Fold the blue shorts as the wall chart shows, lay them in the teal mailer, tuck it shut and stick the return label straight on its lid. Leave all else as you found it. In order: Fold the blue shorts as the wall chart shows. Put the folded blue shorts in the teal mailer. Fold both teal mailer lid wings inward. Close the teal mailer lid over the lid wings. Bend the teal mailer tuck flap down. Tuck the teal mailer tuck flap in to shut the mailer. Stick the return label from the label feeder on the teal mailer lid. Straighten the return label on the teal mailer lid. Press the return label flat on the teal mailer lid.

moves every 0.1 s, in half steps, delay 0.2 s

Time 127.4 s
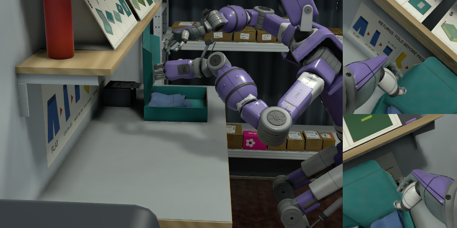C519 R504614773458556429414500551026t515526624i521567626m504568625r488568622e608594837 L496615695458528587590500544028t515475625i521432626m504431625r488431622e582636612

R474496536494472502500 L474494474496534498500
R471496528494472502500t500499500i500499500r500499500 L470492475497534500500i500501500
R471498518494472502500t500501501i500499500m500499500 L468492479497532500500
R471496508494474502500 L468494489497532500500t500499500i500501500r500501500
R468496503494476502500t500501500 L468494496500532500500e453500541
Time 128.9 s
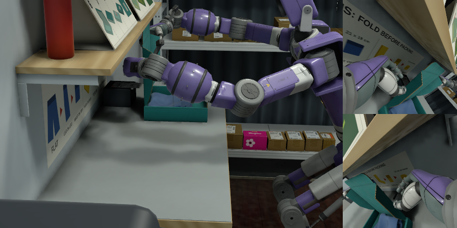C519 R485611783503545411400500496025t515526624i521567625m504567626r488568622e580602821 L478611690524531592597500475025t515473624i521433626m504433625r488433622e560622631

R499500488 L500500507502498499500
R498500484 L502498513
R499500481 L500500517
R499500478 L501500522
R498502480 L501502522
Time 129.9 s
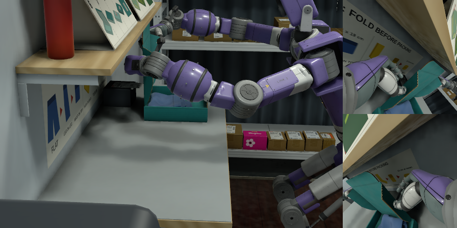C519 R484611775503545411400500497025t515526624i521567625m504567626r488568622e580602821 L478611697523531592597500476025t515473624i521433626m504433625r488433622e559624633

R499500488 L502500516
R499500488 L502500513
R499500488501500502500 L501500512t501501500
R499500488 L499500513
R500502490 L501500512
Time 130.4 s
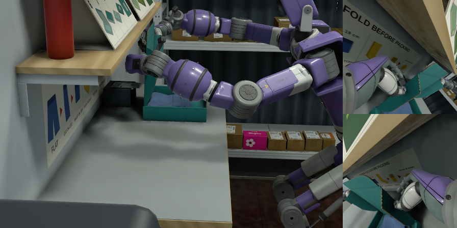C519 R484611773503546411400500497025t514527624i521567625m504567626r488568622e580602821 L478611700523530592597500476025t514473624i521433626m504433625r488433622e559624634

R500502493 L501500509
Lt502499500
Rt502501501
R499502496
hold
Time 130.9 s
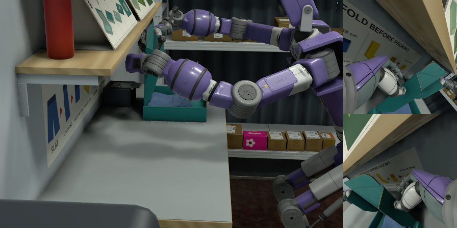C519 R484611771503546411400500497026t514526624i521567625m504567626r488568622e580602821 L479611702523531592597500476026t514474624i521433626m504433625r488433622e559624634

Rt502501500
Lt503499501
R501502494t503501499 L501502504
R505502494500502500500 L505502507500500500500
R510504493 L507502510
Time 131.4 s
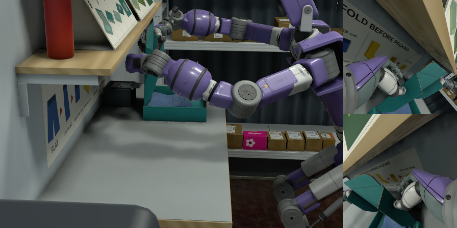C519 R484611771503546411400500497025t514526625i521567625m504567626r488568622e580602821 L479611702523531592597500476025t514473625i521433626m504433625r488433622e559624634

R511504492 L510502510
R510504490 L511502509t502499500
R512504489 L514504510
R516504488 L517504510500502500500t502499499
R521506488t502500501 L521506509500502503500
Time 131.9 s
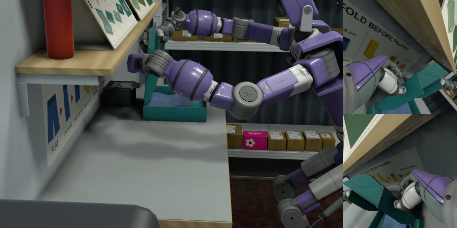C519 R486612770502546411400500498024t515527624i521567625m504567626r488568622e583602823 L481612703523531592597500476025t515473625i521433626m504433625r488433622e560626633

R522506489501500504500t502498501i500502500m500501500r500501500 L523506508501500504500t502501500i500499500m500498500r500499500e517510478
R525508490500500507500t503497501 L526506509500498507500t502502500
R524506493500500510500i500501500 L526508506500500507500i500499500r500499500
R521506495500500510500t502498500 L524508503501500509500t502502500
R521508495501500509500t501498500 L521508502501500509500
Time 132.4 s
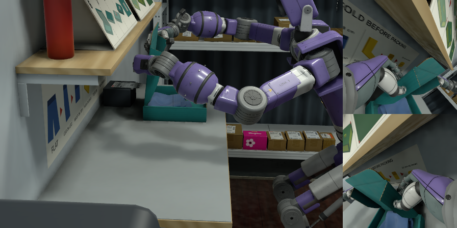C519 R492613768500546411400496498027t516526625i521568625m504568626r488568622e589604828 L486613704522532592597504475027t516474624i521432626m504432625r488432622e564629628

R519508496500500507500 L520506503500500507500t501501500
R515506497 L517506503501500504500
R509504499 L511504502t500500501
R504502499500500500500t501500500m500500499 Lm500501500
Rt501501500
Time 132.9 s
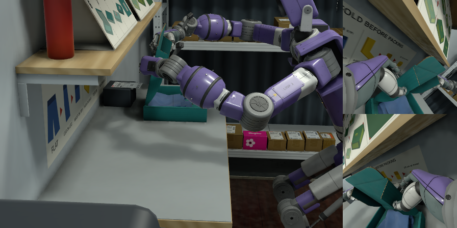C519 R496615767497546411401490498029t516524624i521568625m504569626r488568622e593606831 L491615704520532593596510476029t516476624i521432626m504431625r488431622e568632625

hold
Lt500499500
R504502499500500503500m501499500 L507504503500500503500
R510506497501500504500t500501500 L511506502499500506500
R518510497501500509500t500502500 L518510502501500509500
R522512497501500512500 L523514501501500512500t500501500i500498500m500499500r500499500
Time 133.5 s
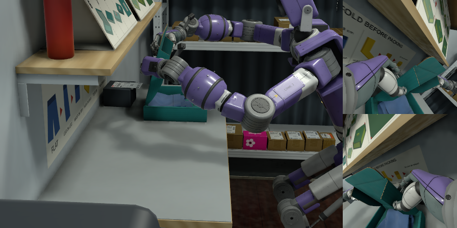C519 R497615767497547412401488497029t516524624i521568625m505569625r488568622e594606832 L492615704520533592596512475029t516475625i521432626m504431625r488431622e568633624

R525516497500500514500m500498500e530528515 L524516500499500513500t500501499
R528516498500500514500t501500500i500502500m499500500r500502500e529532514 L524518500500500514500r500499500
R525520497501500512500t500499500e524530510 L526520502501500512500
R522522497501500512500e523530508 L524522500501500512500t499501500i500498500m500498500r500498500
R522522497500500510500e521536505 L523522501501500512500
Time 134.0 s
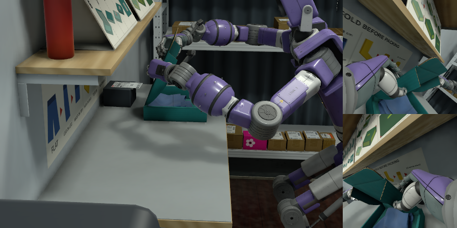C519 R504619767491547412403476497031t515524625i521570625m504570626r488570622e601612835 L499619704516534593594523476032t515477624i521430626m504430625r488429622e574638620

R522524497499500508500e522540504 L523522501501500509500t500501500r499498499
R522524497500500507500e520542501 L520522501500500507500
R518522497502500506500e519540499 L517522500500500507500
R513518498501500504500e513530498 L513518501r500501500
R509516499m500498499e509520499 L510514500
